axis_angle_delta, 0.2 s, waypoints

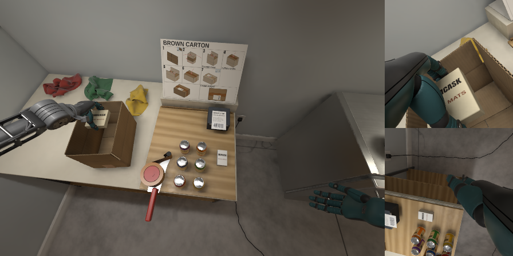R 349 -333 1128, 42 85 -31, -6 -32 -95, 30, tips 56 103 75, 27 143 97, 5 153 102, -18 145 97. L 508 494 1003, 0 0 -100, -98 -22 0, 79, tips 15 1 125, 23 -93 125, 6 -93 125, -10 -43 56. Base. Head 10 62. Camera 223 11 1597, 46 8 -88, 17 -98 0

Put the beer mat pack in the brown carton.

right position: 0.0 0.0 0.0; rotation: 0.90 0.18 -0.40 0.2; gripper: 2.9; thumb: 0.1 0.0 0.0; index: 0.0 0.0 0.0; middle: 0.0 0.0 0.0; ring: 0.0 0.1 0.0
left position: 0.5 0.3 -5.0; rotation: 0.42 -0.81 0.41 0.2; gripper: 6.4; thumb: 0.1 -2.3 0.0; index: -0.1 1.4 0.0; middle: 0.1 1.1 0.0; ring: 0.0 0.0 0.0
base: 0.0 0.0 0.0
